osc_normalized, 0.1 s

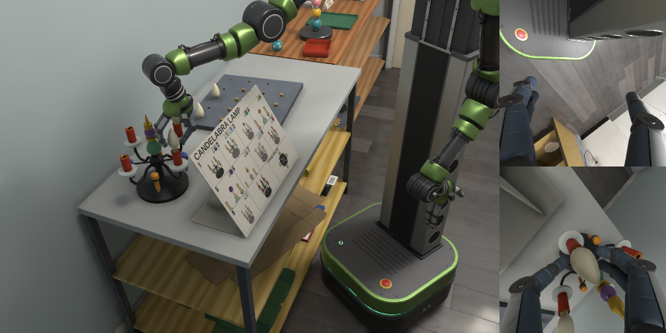R 762 -250 1016, 30 -4 -95, 94 -14 30, 41, tips 0 -29 145, 12 28 146, -12 28 147. L 20 222 665, -39 0 -92, -92 0 39, 126, tips 0 75 145, 12 -74 147, -12 -74 147. Base. Camera 1131 872 1810, -38 -68 -62, -84 53 -7

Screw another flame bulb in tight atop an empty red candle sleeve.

[0.003, -0.006, 0.003, 0.002, 0.000, 0.333, 0.35, 0.000, 0.000, 0.000, 0.000, 0.000, 0.000, 0.000, 0.000, 0.000, 0.000, 0.000, 0.000, 0.000, 0.000, 0.000, -1.00, 0.000, 0.000, 0.000, 0.000, 0.000, 0.000, 0.000, 0.000, 0.000, 0.000, 0.000, 0.000]
